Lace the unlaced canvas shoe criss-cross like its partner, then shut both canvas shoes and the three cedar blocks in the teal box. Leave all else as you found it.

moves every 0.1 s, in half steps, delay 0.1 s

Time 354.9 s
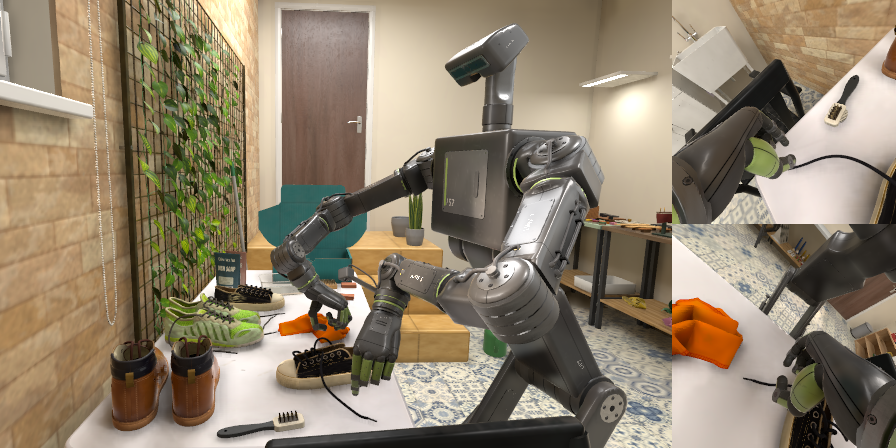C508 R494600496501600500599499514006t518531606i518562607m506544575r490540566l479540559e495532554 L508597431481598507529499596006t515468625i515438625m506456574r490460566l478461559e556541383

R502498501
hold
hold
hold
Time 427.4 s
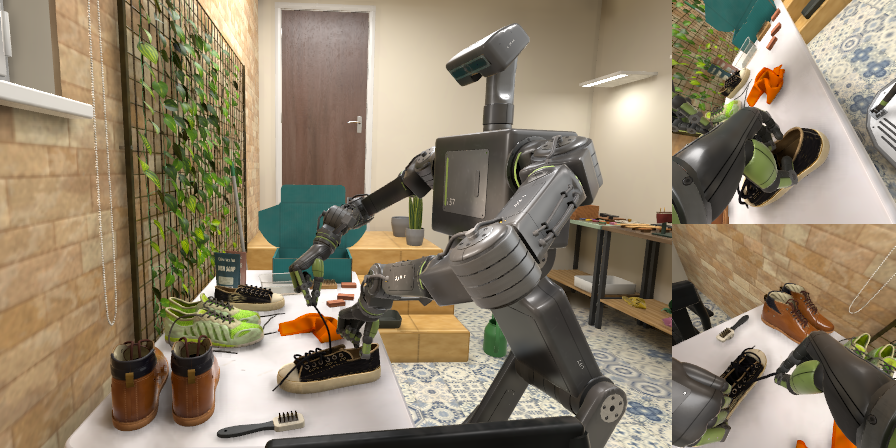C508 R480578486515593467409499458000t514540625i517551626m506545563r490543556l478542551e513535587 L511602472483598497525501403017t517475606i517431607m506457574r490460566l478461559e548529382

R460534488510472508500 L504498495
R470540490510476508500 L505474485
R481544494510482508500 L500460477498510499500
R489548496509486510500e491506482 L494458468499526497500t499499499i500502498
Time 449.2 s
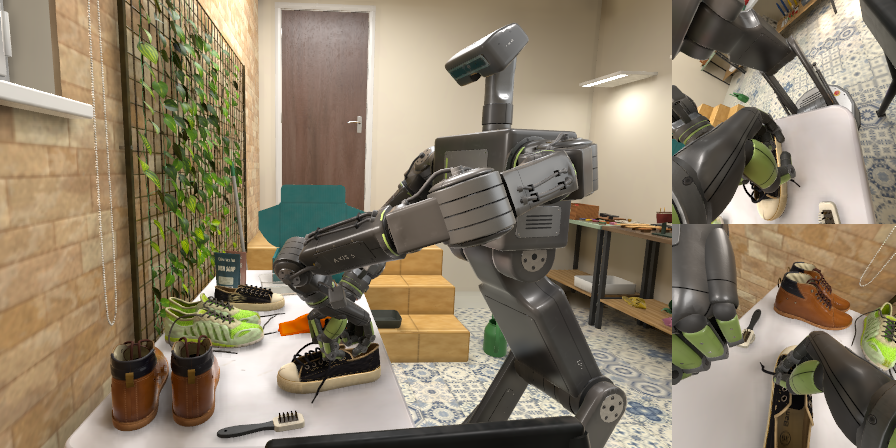C508 R493596458509592461402502482000t516540625i519552626m506545563r490542556l478542551e515556557 L503587433495600508415500448007t517468606i518437608m507456575r490460566l479461559e540510382

R505498504491450497500r500501500
R505498504491450497500
R505498504492450499500e464446526
R505498504492450499500
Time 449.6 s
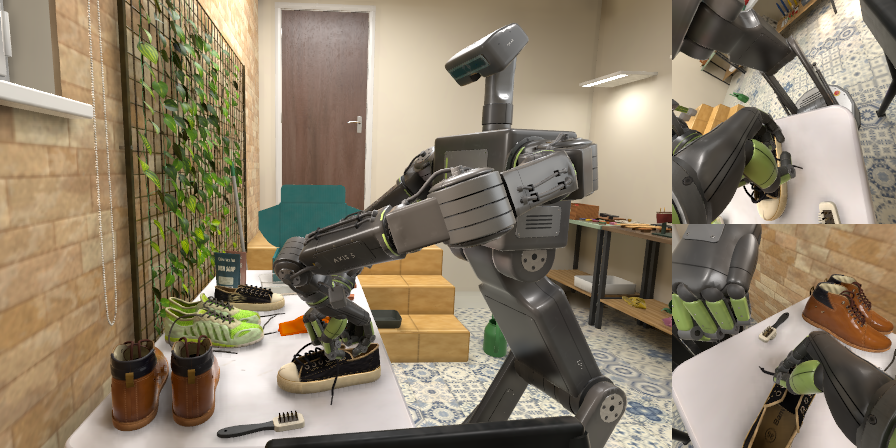C508 R495596458525589462415501447000t516540625i519551626m506545563r490543556l478542551e510548566 L503587433495600508415500448007t517468606i518437608m507456575r490460566l479461559e540510382

R505496504490450499500
R503496503492462499500
R499496502496482499500
hold
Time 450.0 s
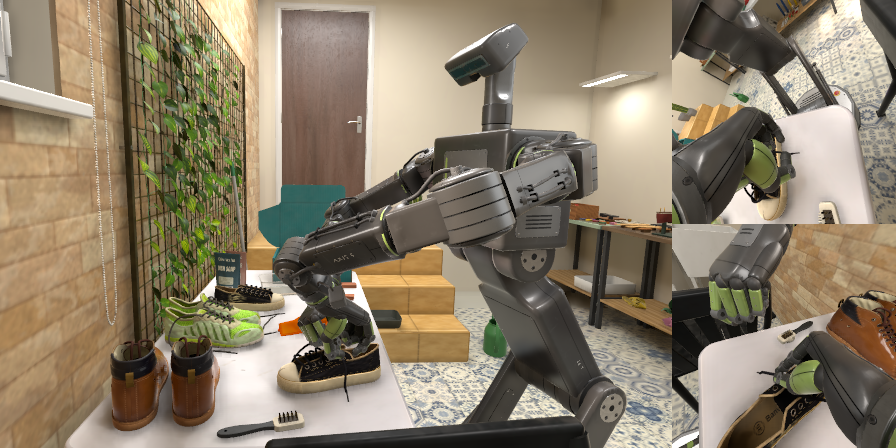C508 R495596459536587466435497424000t516540625i519551626m506545563r490543556l478542551e502536568 L503587433495600508415500448007t517468606i518437608m507456575r490460566l479461559e540510382

hold
hold
hold
hold
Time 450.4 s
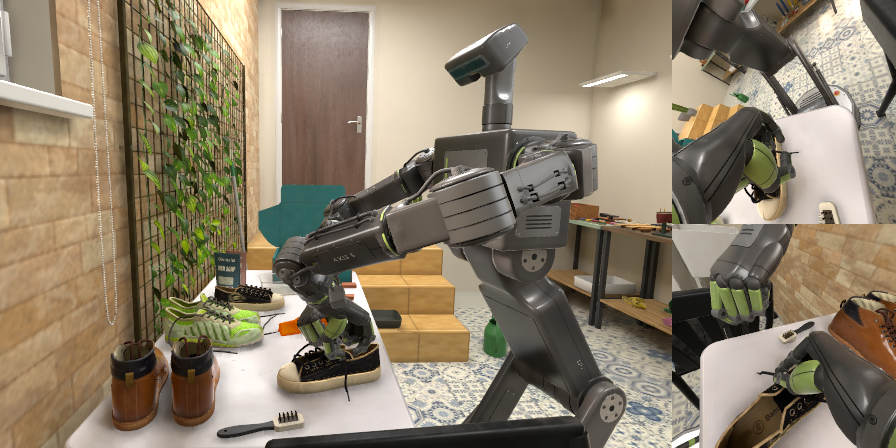C508 R495596459537586466436497423000t516540625i519551626m506545563r490543556l478542551e501535568 L503587433495600508415500448007t517468606i518437608m507456575r490460566l479461559e540510382

L508510513516500514500i500501500
L514524526534498531500t500497499i500503499m500500498r500500499l500500499
L518530527540496537500t500499500i500501500m499500500r501500500l500500501
R504498499 L518530529541496539500r500500501e564540461
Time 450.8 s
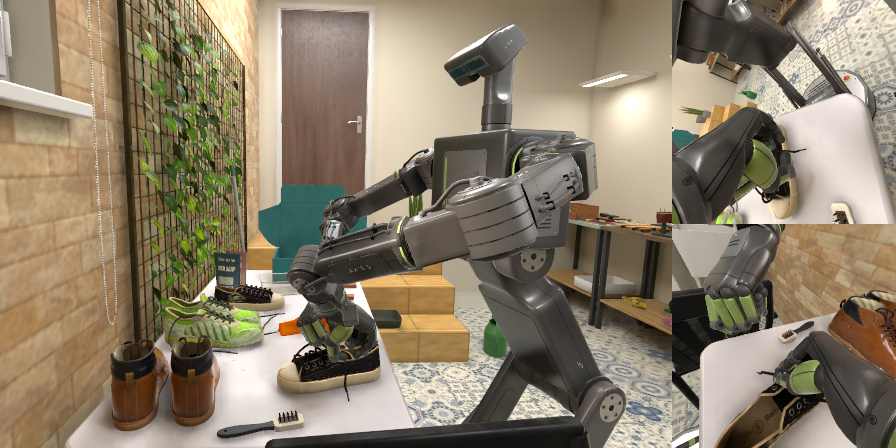C508 R495596459537586466436497423000t516540625i519551626m506545563r490543556l478542551e501535568 L504590437482595523415497447005t517467606i518439608m507456574r490460566l479461559e545514378

L517532531541498539500r500500501l500500501e563544469
L512532532538498536500e560550480
L505532529528498524500e537546496
L495528526516498514500e509536510
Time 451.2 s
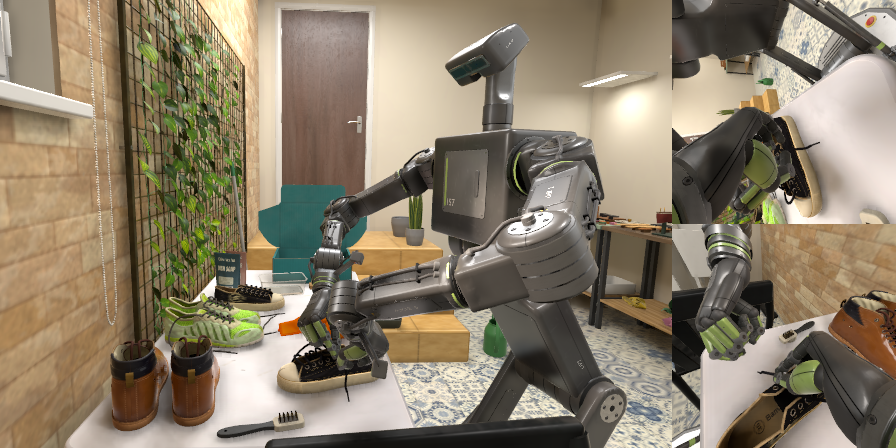C508 R496596459537586466436498424000t516540625i519551626m506545563r490543556l478542551e501535568 L506597445458577548418491443005t517467606i518438608m506456574r490460566l479461560e559523371

L494518517
hold
hold
hold
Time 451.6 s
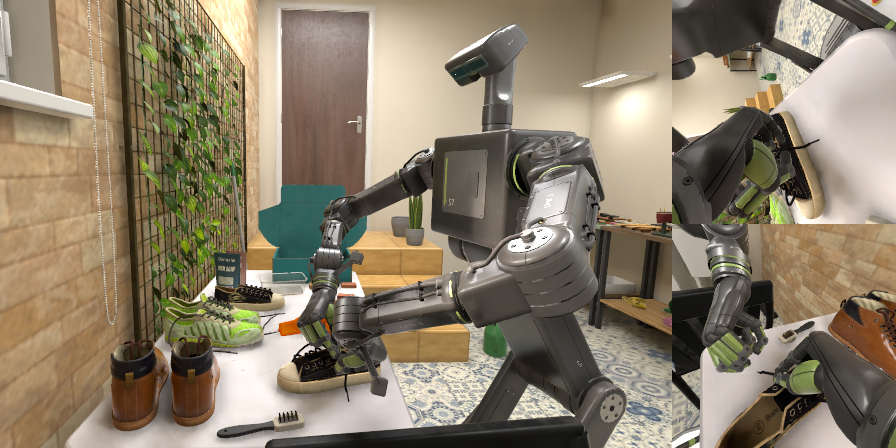C508 R495596459537586466436498423000t516540625i519551626m506545563r490543556l478542551e501535568 L505600448455573552419490443005t517467606i518438608m506456574r490460566l479461560e560528372

L502498501
L501500503
L497508509
L494516519
L492518523
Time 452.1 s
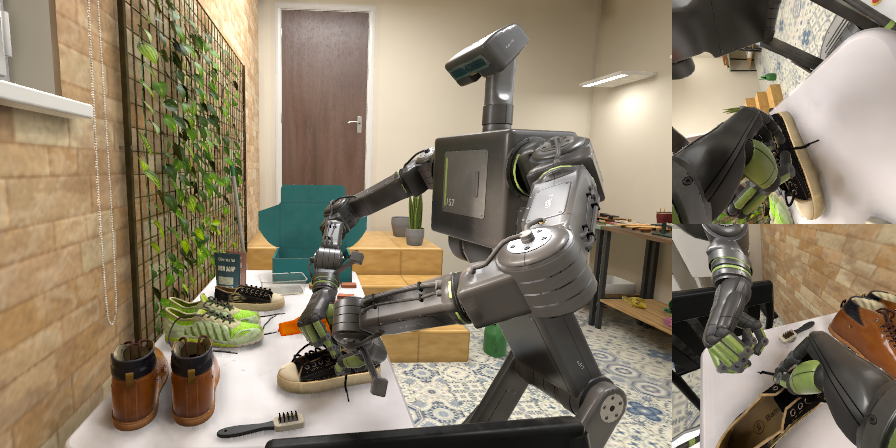C508 R496596459537586466436498423000t516540625i519551626m506545563r490543556l478542551e501535568 L505601448455573552419490442005t517467606i518438608m506456574r490460566l479461560e559528373

L493518521
L492516518
L492514512
L496506507
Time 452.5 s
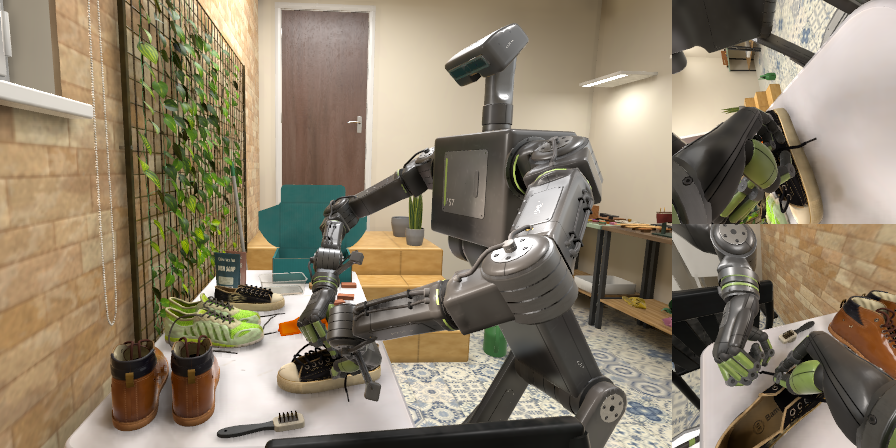C508 R495596459537586466436498423000t516540625i519551626m506545563r490543556l478542551e501535568 L503605453455573552419490443005t517467606i518438608m506456574r490460566l479461560e556532377

hold
hold
L502498501t500495500i500505500
hold
Li500505500
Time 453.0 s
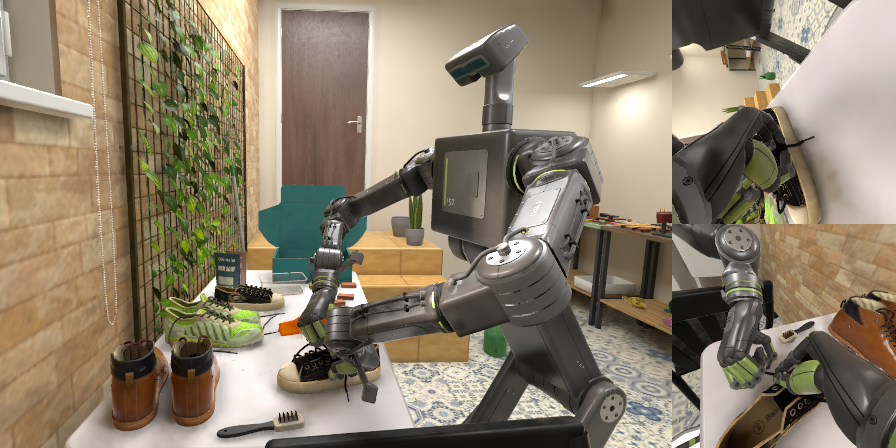C508 R496596459537586466436498423000t516540625i519551626m506545563r490543556l478542551e501535568 L502606454455573552419490443004t517467606i518439608m506456574r490460566l479461560e556533378

Li501505500
Li501505500
Lt500499500i501506499
Lt500498500i500506499
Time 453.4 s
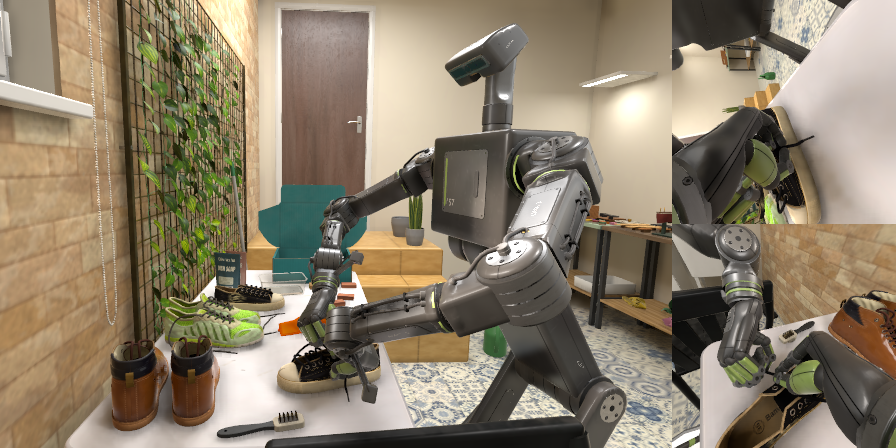C508 R495596459537586466436498423000t516540625i519551626m506545563r490543556l478542551e501535568 L502606454455573552419490443000t517463606i519445609m506456574r490460566l479461560e556533378

Lt500496500i501506498
Lt500495500i501506498
Lt500499499i501503498
Lt500496497i501505496m500500499r500500498l500500499
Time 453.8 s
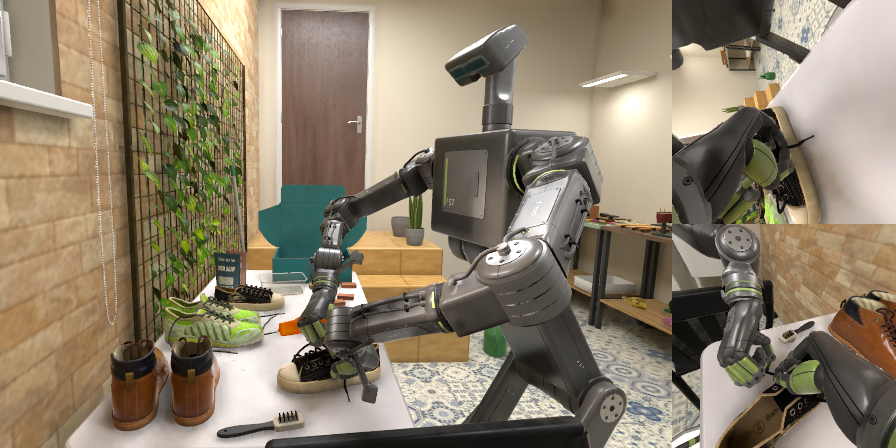C508 R495596459537586466436498423000t516540625i519551626m506545563r490543556l478542551e501535568 L502606454455573552419490443000t518462608i519447609m506456574r490460566l479461560e556533378

Lt500493496i501508495m501500497r500500497l501500497
Lt500492496i501508495
Lt501493496m500500497r500500497l501500497
Lm500500497r500500497l501500497
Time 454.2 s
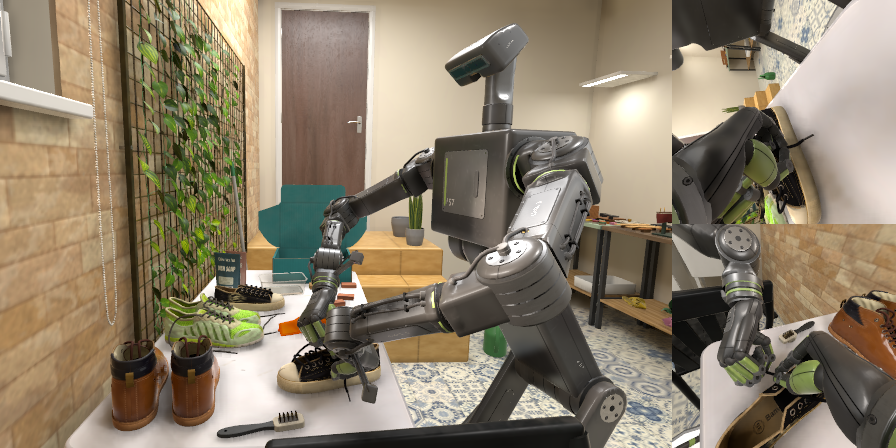C508 R495596459537586466436498423000t516540625i519551626m506545563r490543556l478542551e501535568 L502606454455573552419490443000t518462607i519448608m507456572r490460564l479461558e556533378

Lm500500497r500500497
Lm500500497r500500497l500500498
L502496501m500500497r500500497l500500498
L505490498m500500497l500500498
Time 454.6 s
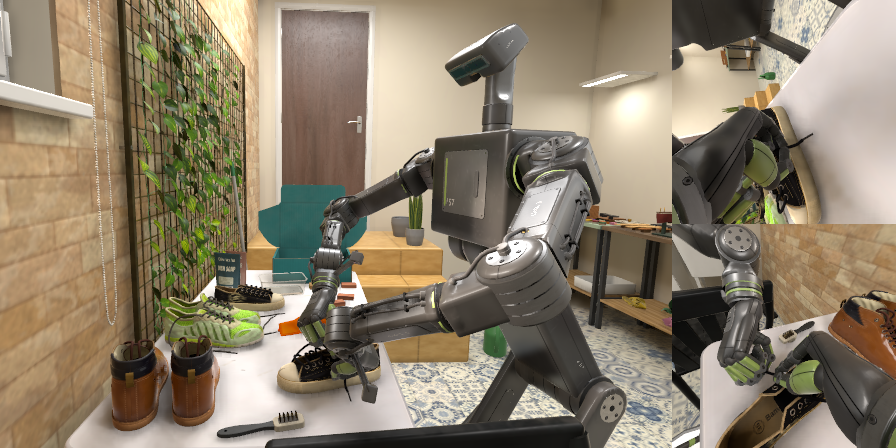C508 R496596459537586466436498423000t516540625i519551626m506545563r490543556l478542551e501535568 L502606454455573552419490443000t518462606i519449608m507456568r490460560l479461555e556533378

L508484494m500500497r500499498l500499498
L508486494m500500497
Lr500499498l500499499
Lm500499498r499499499l500499499
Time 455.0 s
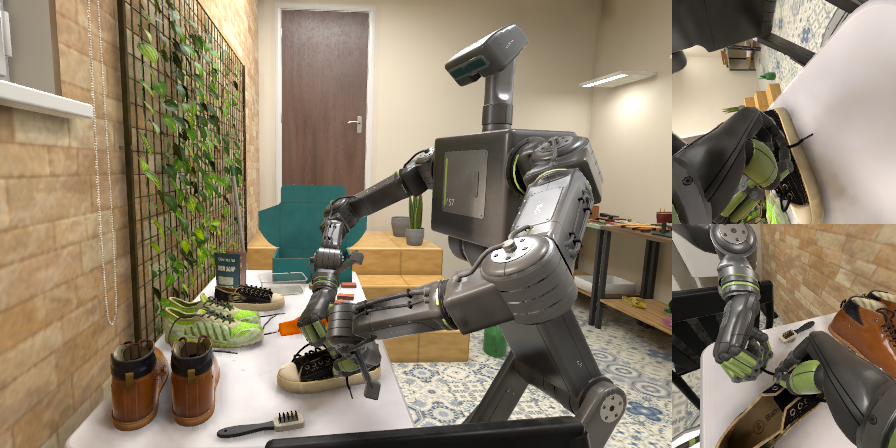C508 R496596459537586466436498423000t516540625i519551626m506545563r490543556l478542551e501535568 L503604453455573552419490443000t518462606i519449608m507456565r490460558l479460552e557531376

hold
Lr499499499l500499499
Rt500511496i500489496m500499503r500499502l500499501 Lr500498499
Rt499500498i498501499m500498507r500499504l501499503
Rt499493499i497510500m500499507r500496507l501497506
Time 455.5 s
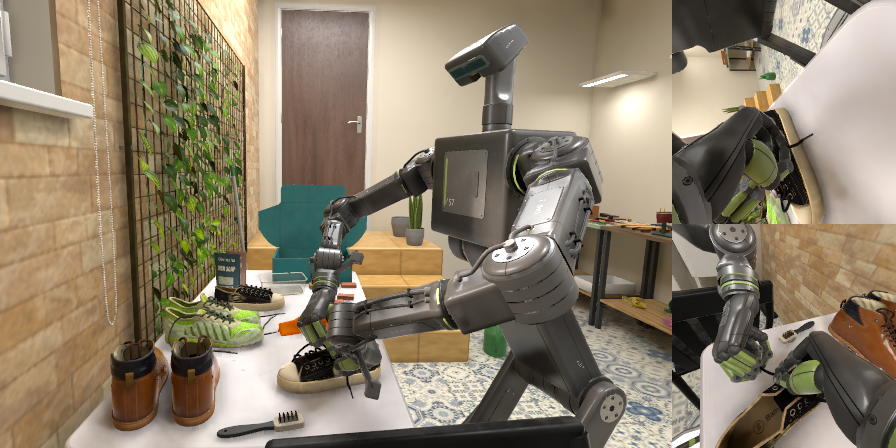C508 R495596459537586466436498423000t516540625i519551626m506544564r490543557l478541551e501535568 L503604453455573552419490443000t518462606i519449608m507455563r490458556l478458551e557531376

Rt499492499i497512500m500500506r500498508l501498507
Rt500494499i497511498m500500506
Rt500497500i499505499m500500502
Ri500501500m500500502l500500501
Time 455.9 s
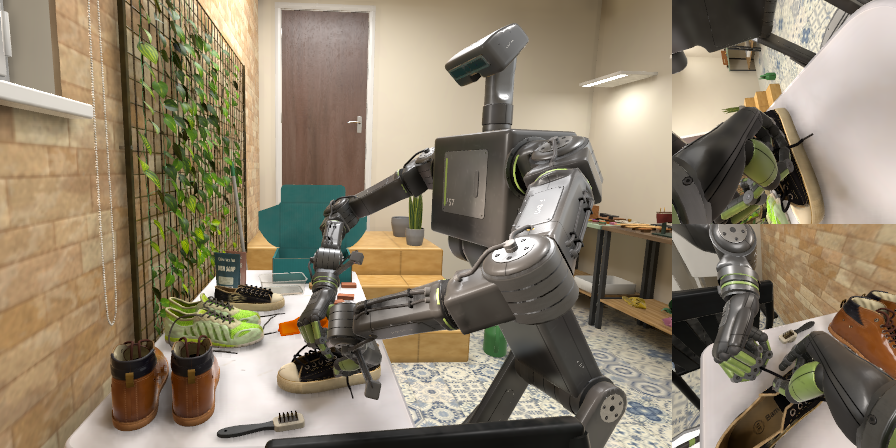C508 R495596459537586466436498423005t515532624i515562625m506543573r490540565l479539559e501535568 L503604453455573552419490443000t518462606i519449608m507455563r490457556l478458551e557531376

R501496503i500499501m500500501
R494484511t500501500
R489474520502502501500 L499496502502496501500
R489474526505516498500 L497488501507476492500e514498490
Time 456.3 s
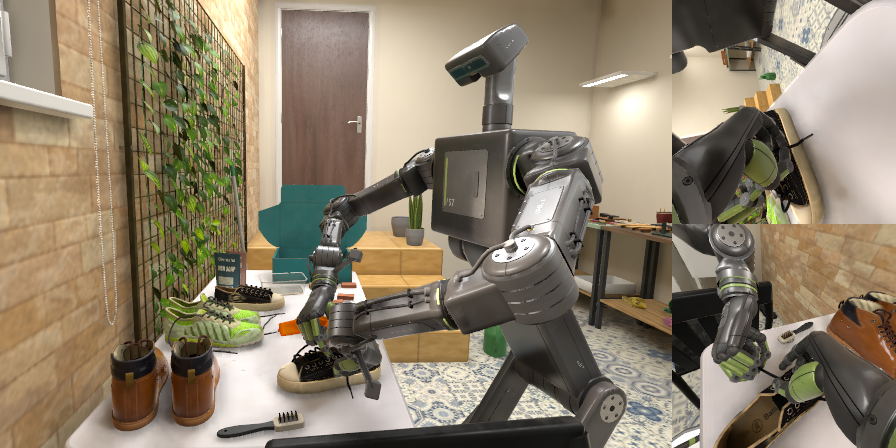C508 R494594461537587466435498424006t515532624i515562626m506543574r490540566l478539559e501534569 L503604453455573552419490442000t518462606i519449608m507455563r490457556l478458551e557532376

R495480526507534492500 L494480500513454486500e527498482
R499488527512550489500 L492476499517444482500e535498478
R501494528514558490500 L492474499517442481500e534498480
R499496527514560490500 L490476499517442481500e532496481
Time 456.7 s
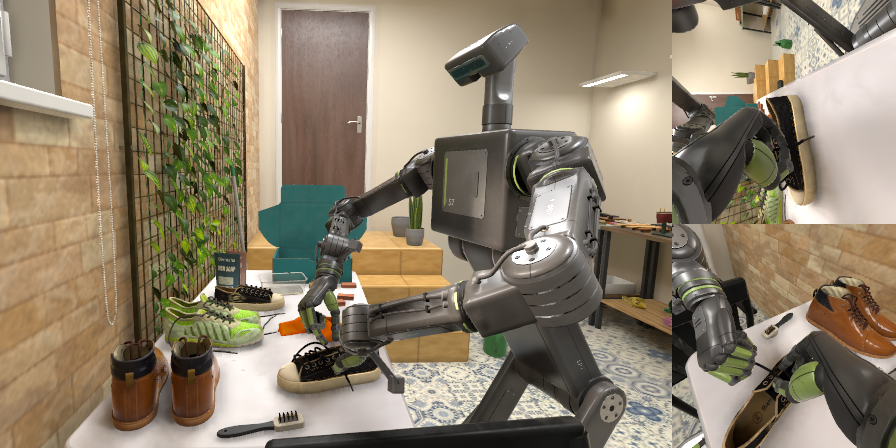C508 R493591466532587463417507445005t515533624i515562626m506543574r490540566l478539559e505536574 L501600453447574542442505419000t518462606i519449608m507455563r490457556l478458551e562531373

R499494527515560488500 L486476497517442481500e525492483
R499496527515560488500 L484478497517442481500e517488487
R500496525512556489500 L482478498517442482500e506480489
R501496515509536492500 L480482497517442482500
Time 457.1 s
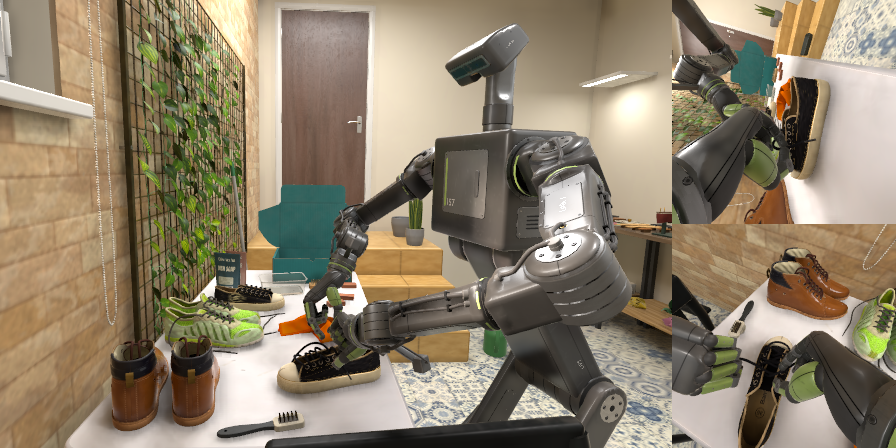C508 R492590472522589459402518487005t515533624i515562626m506543574r490540566l478539559e509543573 L497596451443578527485522404000t518462606i519449608m507455563r490457556l478458551e567529369

L479484499517442481500
L479486499517442481500
L477488499517442482500e454460510
L479492499517442482500e461478514
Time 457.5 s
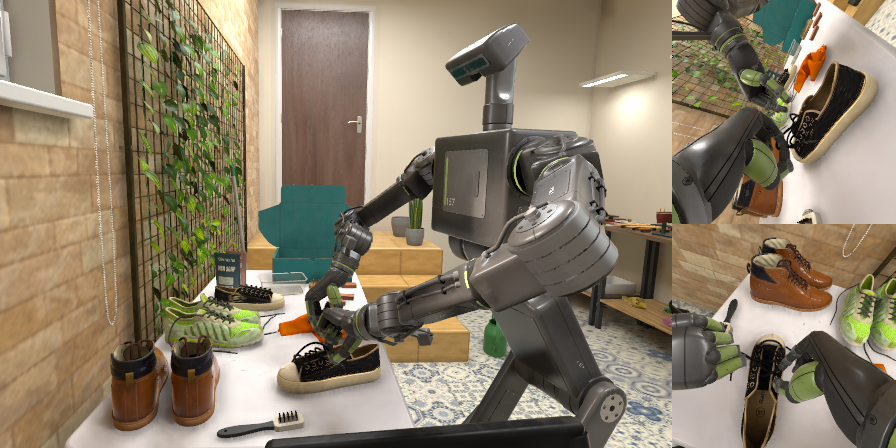C508 R492590473520589460402521498005t515533624i515562626m506543574r490540566l478539559e509544570 L493593450447584513530533411000t518462606i519449608m507455563r490457556l478458551e561520368

L485496501515442480500e466492518
L487496500515442480500e470500519
L490498499515446482500e469502523
L496498501510466491500e478500516
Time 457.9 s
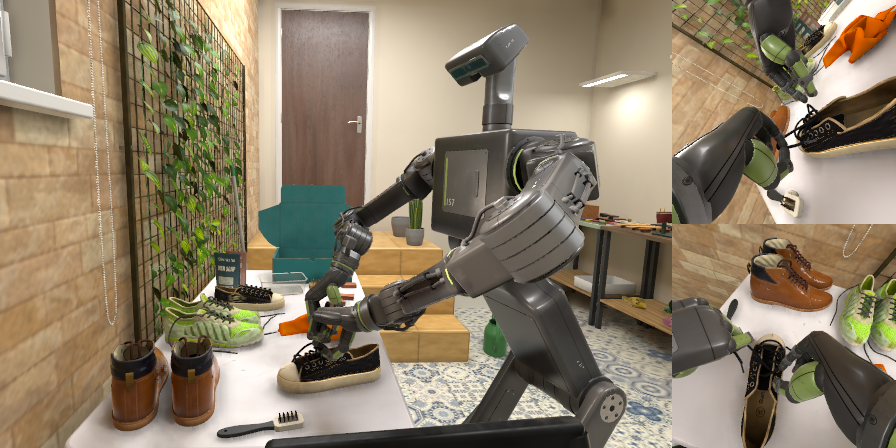C508 R492590473520589460402521498005t515533624i515562626m506543574r490540566l478539559e509544570 L490593450457590503569535436000t518462606i519449608m507455563r490457556l478458551e554518372

hold
hold
hold
hold
hold
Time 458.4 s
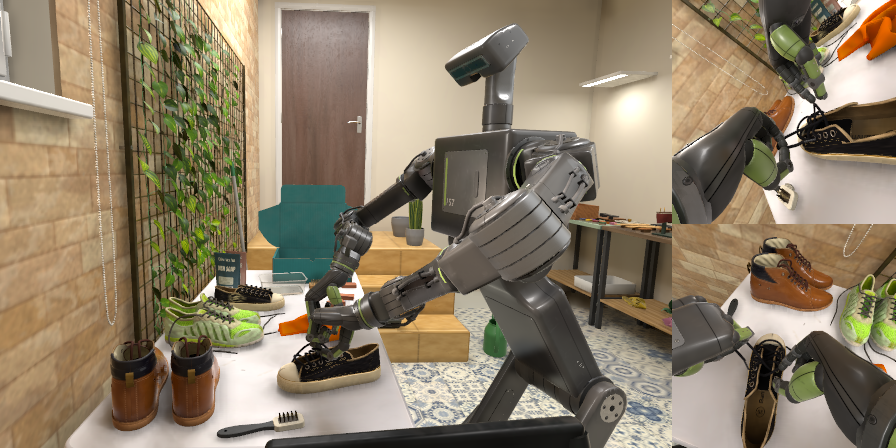C508 R492590473520589460402521498005t515533624i515562626m506543574r490540566l478539559e509544570 L489593450459591501576535445000t518462606i519449608m507455563r490457556l478458551e551518374

L499498502
hold
hold
hold
R513506486516484508500t500504500i501494500 L510500497508488503500
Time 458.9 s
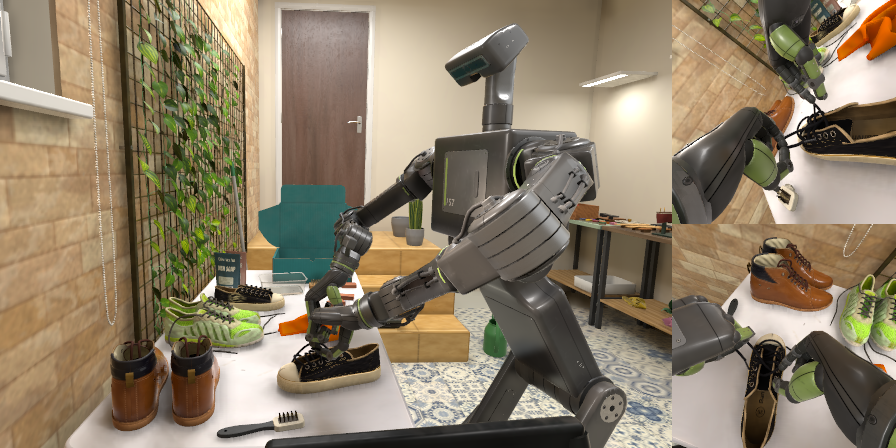C508 R492590473520589460402521498005t515533624i515562626m506543574r490540566l478539559e509544570 L489593450459591501576535444000t518462606i519449608m507455563r490457556l478458551e551518374

R526512473533468513500 L516502491515476507500
R527516469535468514500i501494500 L520504486520472511500
R523520476528476512500t500504500i501494499 L518502485518474510500
R515524486515486507500i500494499e492502468 L511500491511484506500
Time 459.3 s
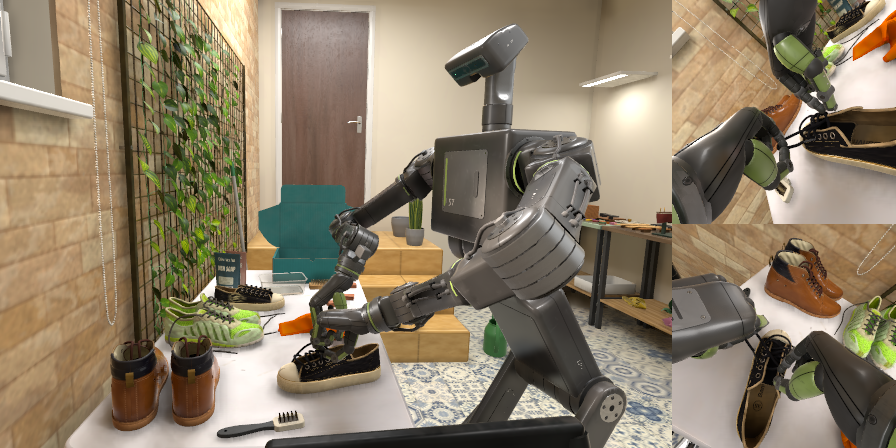C508 R496593470519596480402516484000t515536624i516556626m506543574r490540566l478539559e505545560 L491593448455589503581542459000t518462606i519449608m507455563r490457556l478458551e557524373

R508524494t500504500e498502487
R499522497t500504500i500498500
R493516496t500504500
R485508493t500502499i500498499
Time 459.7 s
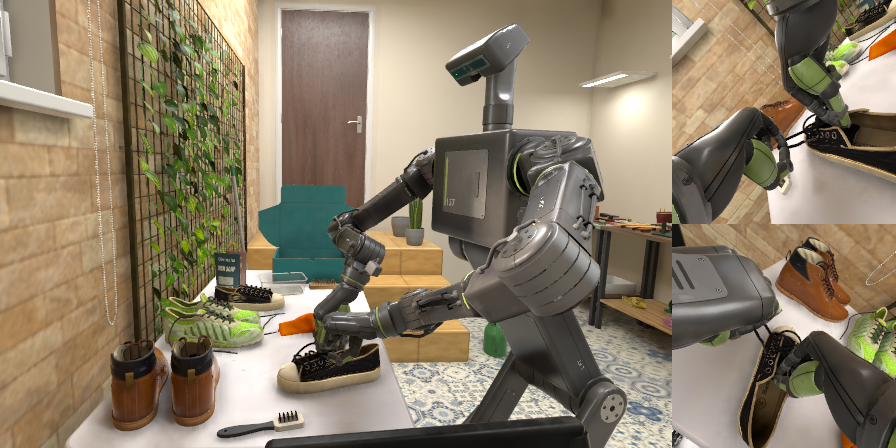C508 R497598468517598488403514479000t515539625i517552625m506543574r490540566l478539559e504546556 L492593447452588504582546467000t518462606i519449608m507455563r490457556l478458551e559527372

R484502490t500505498i501495498m500500499
R493496496494506504500t500502499i500498499
R504492499487512508500t500497500i499505501m499500500
R510492501483514511500t500493500i499509500m500500501
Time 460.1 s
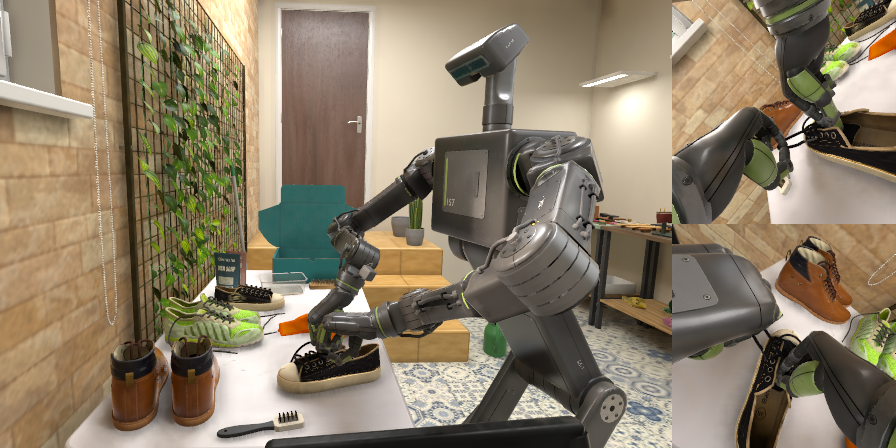C508 R495599466516598486403513481000t515540624i517551625m506544574r490540566l478539559e504546555 L492593447452588504582546467000t518462606i519449608m507455563r490457556l478458551e559527372

R512494502485514512500t500493500i499509500
R511496499486514510500t500494500i499508499
R510498497487512508500t501496500i499507500
R508498496492506506500
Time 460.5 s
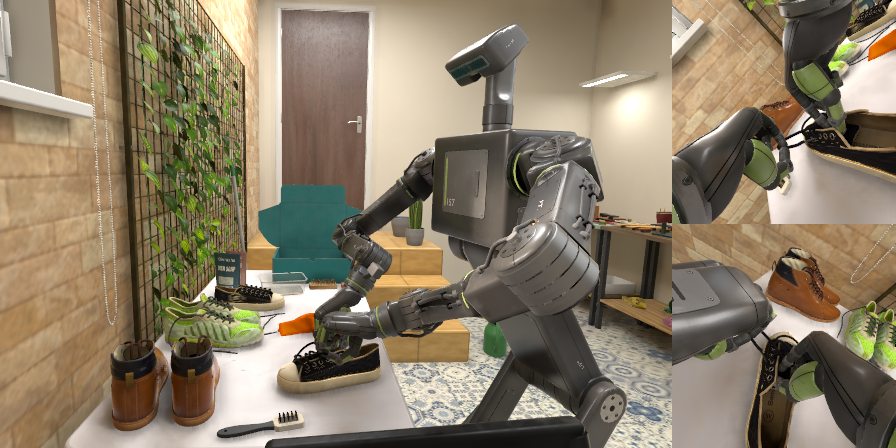C508 R496598466506596474401503490002t514534624i516560625m506544574r490540566l478539559e508550557 L492593447452588504582546467000t518462606i519449608m507455563r490457556l478458551e559527372

Rt501497501
hold
Ri500501501
Rt501499500
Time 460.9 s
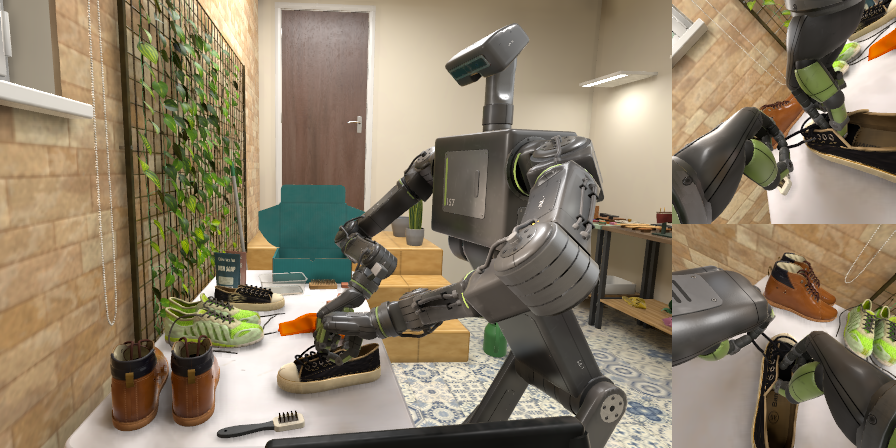C508 R497598465502596471400500493007t514531624i515563625m506544575r490540566l478539559e510552557 L492593447452588504582546467000t518462606i519449608m507455563r490457556l478458551e559527372

Ri500500501
Rt502500500
Ri499499500 L503498503500498500500
L508502507500488500500
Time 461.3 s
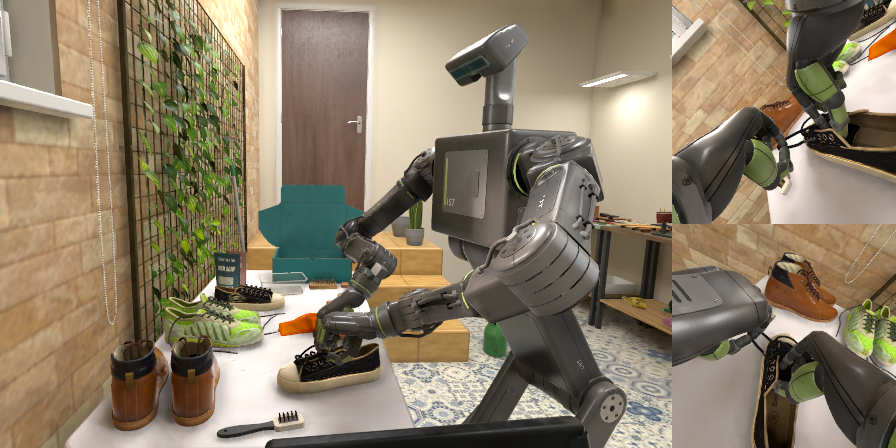C508 R497598465502596471400500493007t515531624i515563626m506544574r490540566l478539559e510552557 L492593447452588504582546467000t518462606i519449608m507455563r490457556l478458551e559527372

Rt501501500i500499500 L511506510499480497500
L510504508497486497500
hold
hold
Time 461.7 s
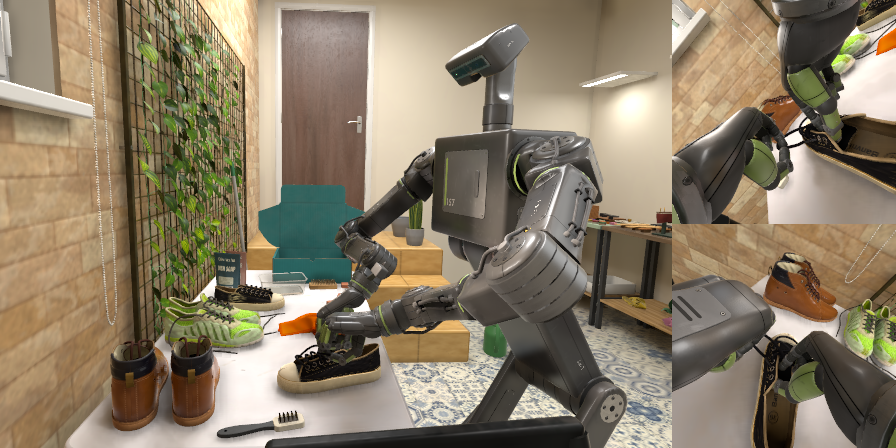C508 R497598465502596471400500493006t515532624i515562626m506544574r490540566l478539559e510552557 L494594448453588499586545475000t518462606i519449608m507455563r490457556l478458551e558531375

hold
Rt500501500
hold
hold
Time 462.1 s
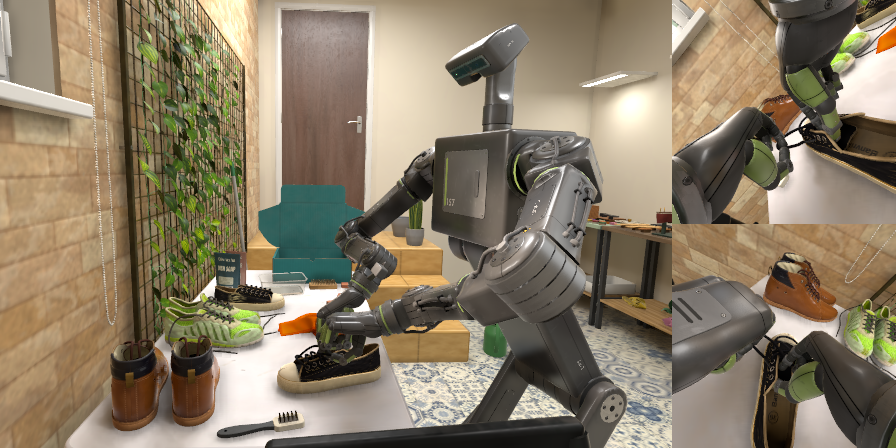C508 R497598465502596471400500493006t515532624i515561626m506544574r490540566l478539559e510552557 L494594448454589499586545475000t518462606i519449608m507455563r490457556l478458551e558531375

L501496503
L503496503
Ri500500499 L502498505
Rt501501500 L502500505
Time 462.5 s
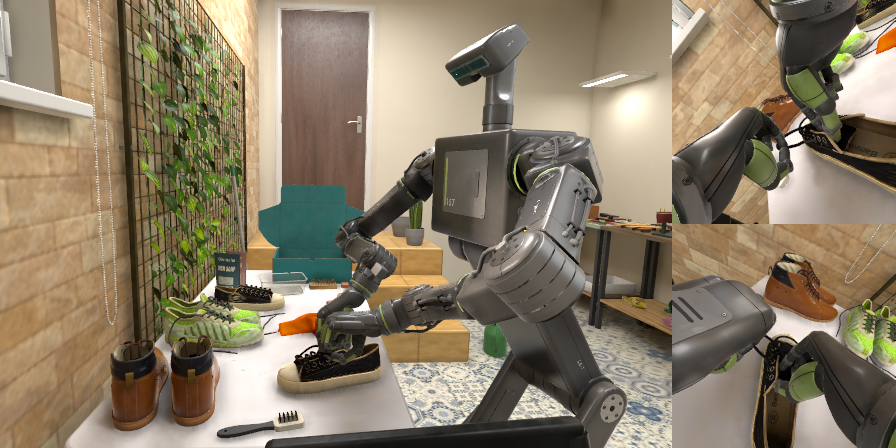C508 R497598465502596471400500493006t515532625i515561626m506544574r490540566l478539559e510552557 L494594449454589499586545475000t518462606i519449608m507455563r490457556l478458551e557531375

L502502507
Ri500501501 L502502507
Rt501502500 L504502508
L504504508503498499500
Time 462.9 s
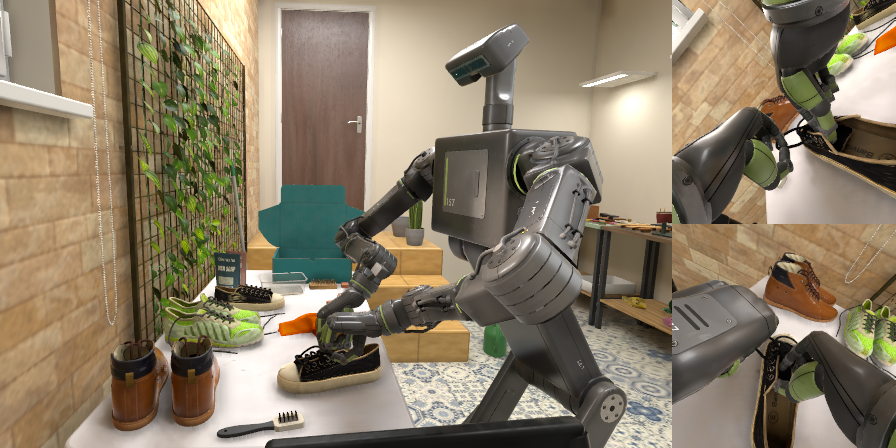C508 R497598465502596471400500493005t515532625i516561625m506544575r490540566l478539559e510552557 L494595450454589499586545474000t518462606i519449608m507455563r490457556l478458551e557532376

L504508506513496498500
L505510504526494498500
L506512500531492496500
Rt500501499 L506512500531492496500
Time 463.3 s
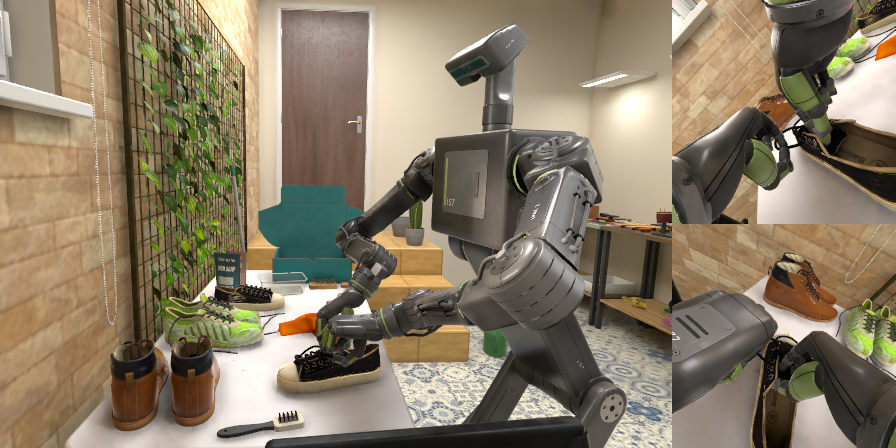C508 R497598465502596471400500493004t515533625i516561626m506544575r490540566l478539559e510552557 L495597451455589506587546481000t518462606i519449608m507455563r490457556l478458551e559534376

L504510506524494498500
Rt500500499 L502510511518498498500
L502510520511502498500
L501508522507502498500
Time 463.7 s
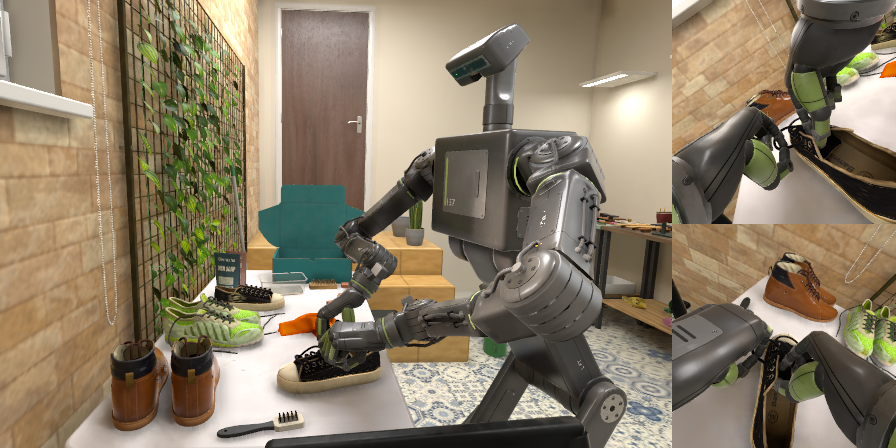C508 R497598465502596471400500493004t515533624i516561626m506544575r490540566l478539559e510552557 L496599453457588521589545493000t518462606i519449608m507455563r490457556l478458551e563537375

L501506522506502500500
L502506520504504499500
Rt500500501 L502504513503502499500
L501502504
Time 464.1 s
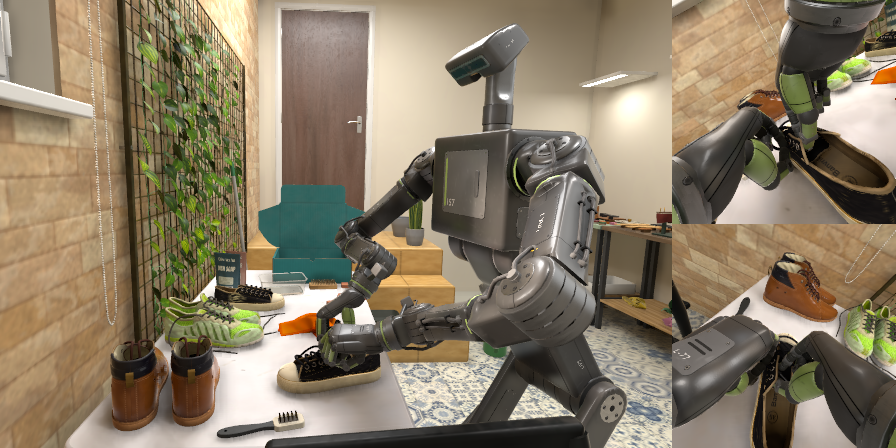C508 R497598465502596471400500493005t515533624i516561626m506544575r490540566l478539559e510552557 L496601457458587526589545494000t518462606i519449608m507455563r490457556l478458551e562539377

hold
hold
Ri499501500
hold
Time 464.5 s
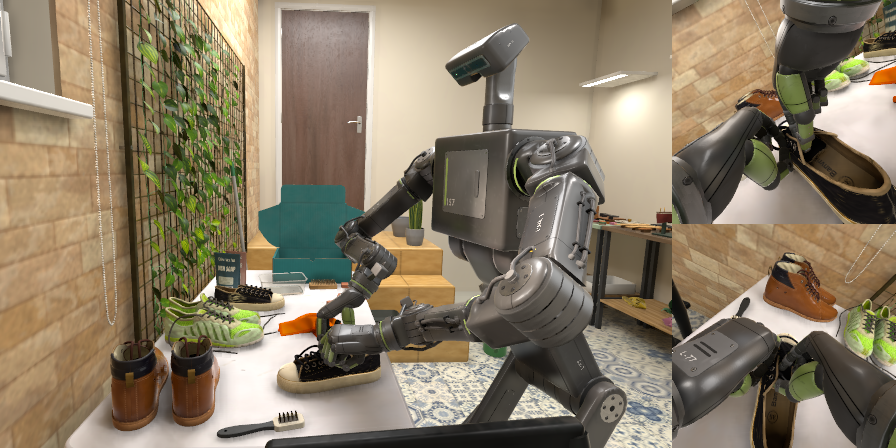C508 R497598465502596471400500493005t515532625i516561626m506544575r490540566l478539559e510552557 L496602458459587526589544494000t518461606i519449608m507455563r490457556l478458551e562539378

R500500500
R497504501
R496508501
R496506501
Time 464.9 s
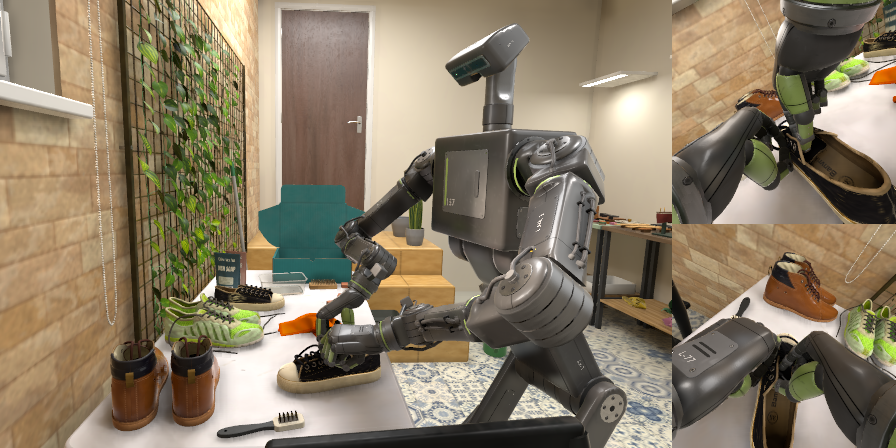C508 R497599465502596471400500493005t515532625i515561626m506544575r490540566l478539559e510552557 L496602458459587526589544494000t518461606i519449608m507455563r490457556l478458551e562539378

Rt501500499
L502498501
Rt501506500i501495500
Rt500504500
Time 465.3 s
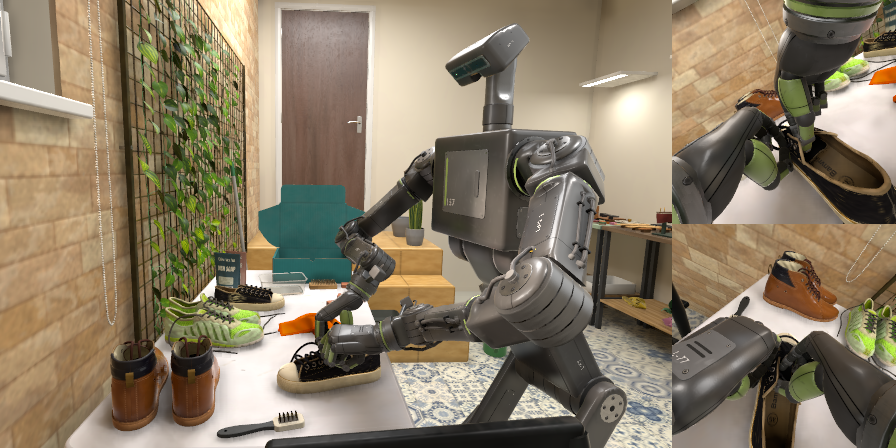C508 R496600465502596471400500493005t515532624i515561626m506544575r490540566l478539559e510552557 L496602458459587526589544494000t518461606i519449608m507455563r490457556l478458551e562539378

Rt500504500i501495500
Rt500505500i500495500
Ri500495500
Rt500505500i500495500
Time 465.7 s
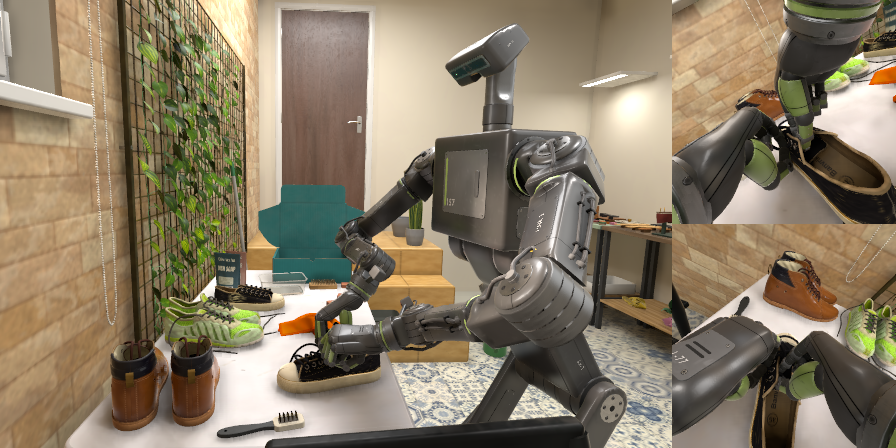C508 R496600465502596471400500493000t515536624i516555626m506544574r490540566l478539559e510552557 L496602458459587526589544494000t518461606i519449608m507455563r490457556l478458551e562539378

Rt501506500i501494499
Rt501507499i501494498
Rt501508499
Rt501506498
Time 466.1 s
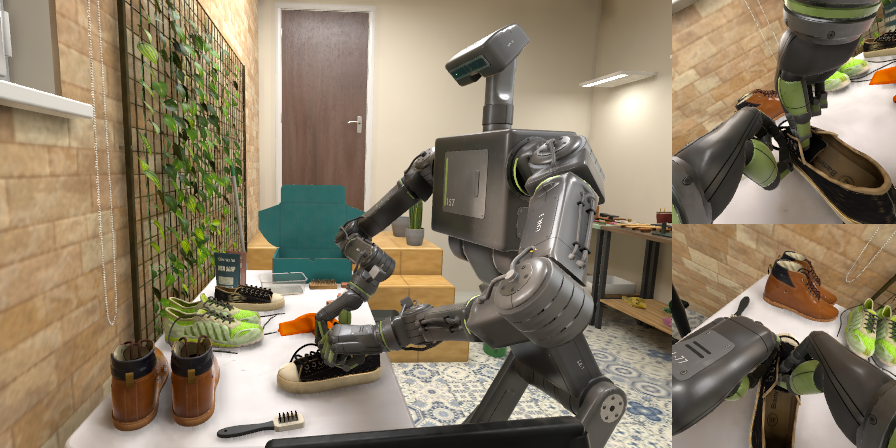C508 R496600465502596471400500493000t515540625i517552626m506544575r490540566l478539559e510552557 L496602458459587526589544494000t518461606i519449608m507455563r490457556l478458551e562539378

Rt501512495i502488496m500500497r500500498l500500498
Rt502514495i503486495r500500497l501500497
Rt501509497i501491497m500500497
Ri501492497m500500497r500500497l501501497
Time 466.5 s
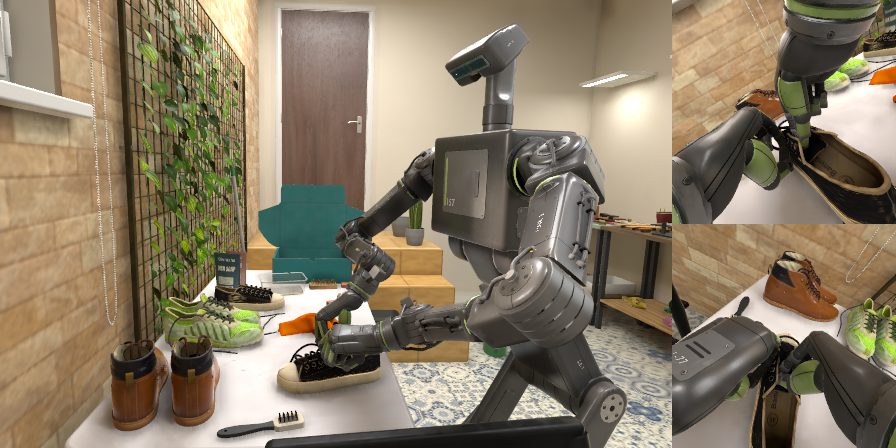C508 R496600465502596471400500493000t515541625i517550625m506544572r490540564l478539558e510552557 L496602458459587526589544494000t518461606i519449608m507455563r490457556l478458551e562539378

Rm500500497r500500497
Rm500500497l500501498
Rm500500497r500501497l500500498
Ri501491497m500500497l500500498
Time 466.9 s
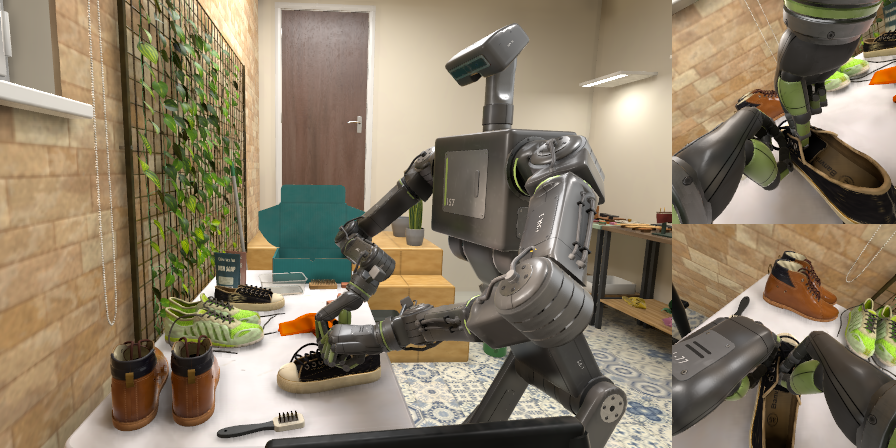C508 R496600465502596471400500493000t514541625i517551625m506544569r490540561l479540555e510552557 L496602458459587526589544494000t518461606i519449608m507455563r490457556l478458551e562539378

Rt501510497m500500497r500501497l500501498
Ri502490496m500500497 Lt500496497i501503497m500500502r500500502l500501501
Rt502511496r500501498l500501499 Lt500502499i500495499m500503504r500503503l501503503
Rm500501498l500501499 Lt500507501i499489500m500501509r500502506l501502507
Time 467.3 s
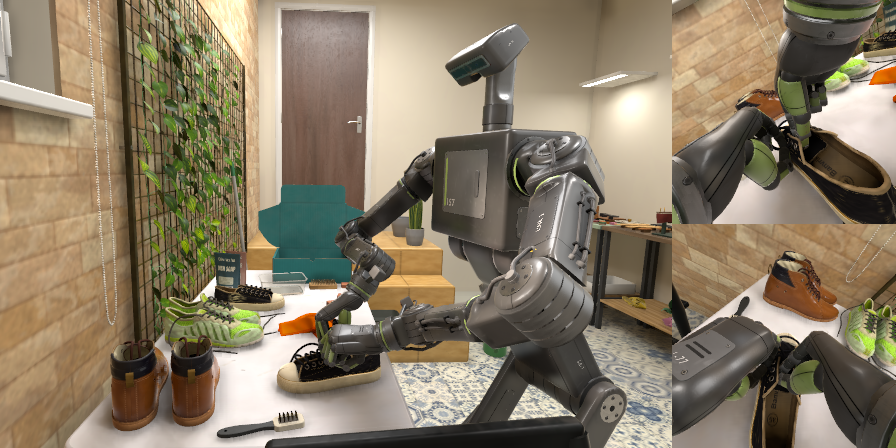C508 R496600465502596471400500493000t514541625i517551625m507544565r490541558l478541552e510552557 L496602458459587526589544494000t518462606i519449608m507455563r490457556l478458551e562539378

Rr500501499 Lt500507501i498489500m499499508l500501505
Rr500501499 Lt500506501m500500506r500500503l500500503
Ri501490496 Lt500502500i499495501m500500502r500500502l500500502
Lm500500502r500500502
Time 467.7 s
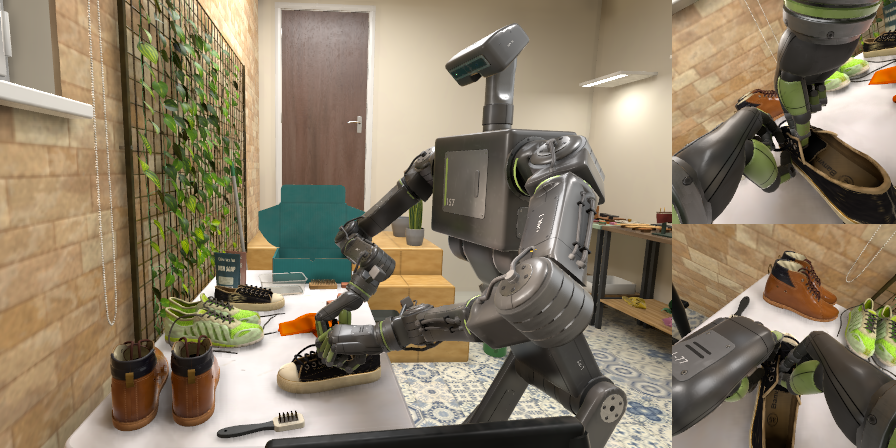C508 R496600465502596471400500493000t515542624i518550625m506545563r490542556l478542551e510552557 L496602458459587526589544494007t518468606i518438607m506456572r490459562l478461557e562539378

Rt502511496i501489496 L500498500m500500501r500500502
R501492503 Lr500500502l501500502
R502484505t502512496i501488496 Lr500500502
R502478507 Li499500500
